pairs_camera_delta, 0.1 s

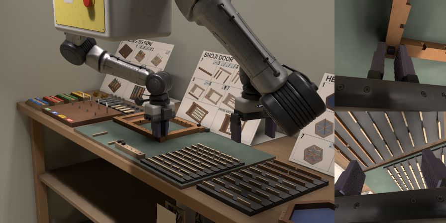R 232 62 1362, 1 96 27, -93 10 -35, 94. L -25 72 1735, 0 96 27, 81 -16 57, 20. Base. Camera 581, -1 -96 -27

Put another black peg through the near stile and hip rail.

L: position x=+0 y=-5 z=-1 rotation rx=+0.1 ry=+0.0 rz=+0.0 grip=+5 | base forward=+0 left=+0 turn_left=+0.0
